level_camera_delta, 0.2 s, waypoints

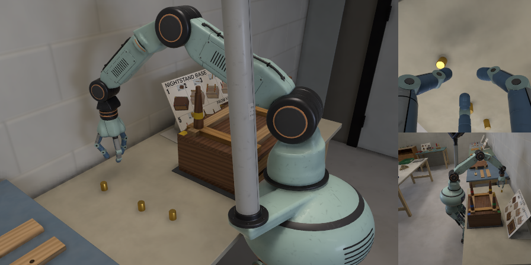R -306 633 1035, 1 100 0, 100 -1 -1, 43, tips 0 -29 146, 25 14 147, -26 15 146. Base. Camera 752, -1 47 88, 100 1 0

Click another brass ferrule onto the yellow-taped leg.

R465521470500495500501t500500500i500500500m500500500
